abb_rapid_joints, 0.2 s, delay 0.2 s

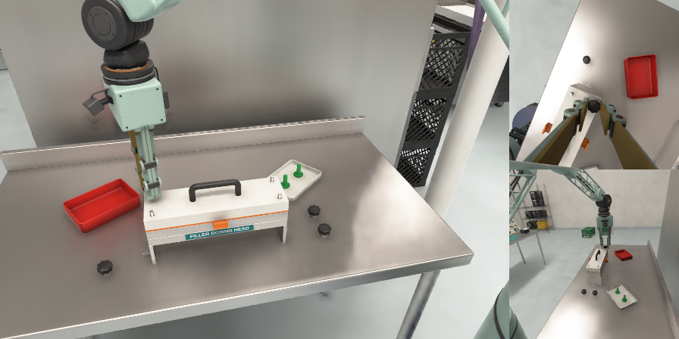R joints 32 38 88 0 54 -48, 740 -448 1015, 0 0 -100, 27 -96 0, 30. Torso joints 80. Base. Camera 674 234 1505, -19 -80 -57, -97 23 1
MoveAbsJ [32.3,37.8,88.4,0.0,53.8,-47.9], vmax, fine, tool0;
g_MoveTo 29.6;
Set_torso [80.4];
Set_base [0.0,0.0,0.0];

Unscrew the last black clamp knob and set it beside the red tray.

MoveAbsJ [32.3,37.8,88.4,0.0,53.8,-85.6], vmax, fine, tool0;
g_MoveTo 0.0;
Set_base [-0.1,0.0,0.0];
